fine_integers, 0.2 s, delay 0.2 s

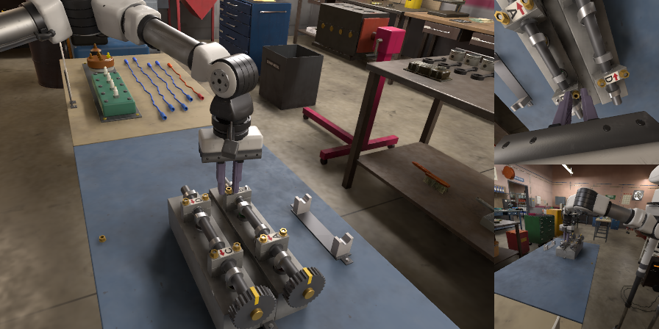R 708 -295 125, 0 1 -100, -91 42 0, 17. Base. Camera 357 -744 530, 56 64 -52, 77 -63 6
70793,-29488,12529,-16923,26436,85,1747,0,0,0

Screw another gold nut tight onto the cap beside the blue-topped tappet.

70791,-29466,12510,-16909,26444,88,47,-6,-5,-1
